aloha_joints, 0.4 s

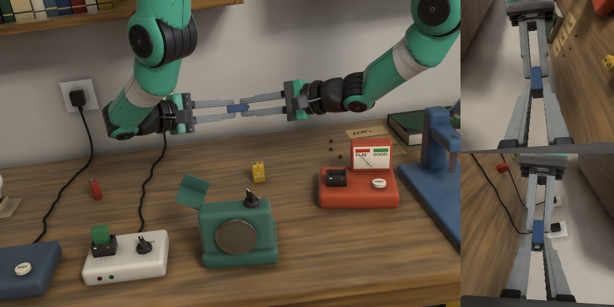R joints -34 1 51 -47 37 146, 287 121 164, 49 85 -17, 38 -3 92, 16. L joints 44 9 43 -110 95 158, 288 160 165, 45 -87 -21, -37 3 -93, 16. Torso joints 524. Base. Camera -668 203 522, 90 -3 -44, -9 -99 -12
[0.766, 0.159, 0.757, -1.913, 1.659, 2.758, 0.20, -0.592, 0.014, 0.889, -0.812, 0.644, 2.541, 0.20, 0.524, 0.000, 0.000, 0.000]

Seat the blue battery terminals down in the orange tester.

[0.771, 0.164, 0.747, -1.916, 1.661, 2.754, 0.00, -0.587, 0.006, 0.902, -0.823, 0.643, 2.551, 0.45, 0.524, 0.000, 0.000, 0.000]
